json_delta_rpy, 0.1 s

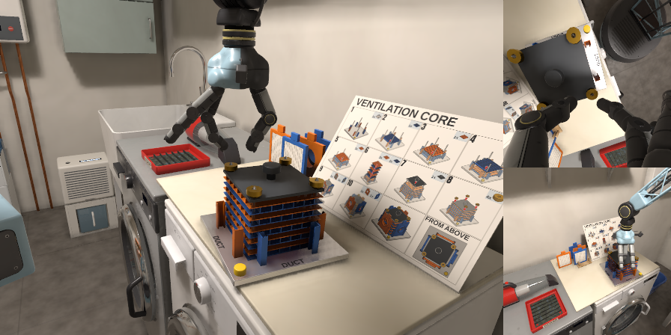R 556 -88 216, 0 0 -100, -68 73 0, 34, tips 0 -30 176, 30 125 157, 0 28 178, -30 123 159. Base. Camera 91 -519 402, 71 60 -36, 65 -76 3

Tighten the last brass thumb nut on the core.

{"arm": {"position": {"x": -1.3, "y": 3.2, "z": -3.5}, "rotation": {"roll": 0.0, "pitch": 0.0, "yaw": 8.3}, "grip": 0.22}}
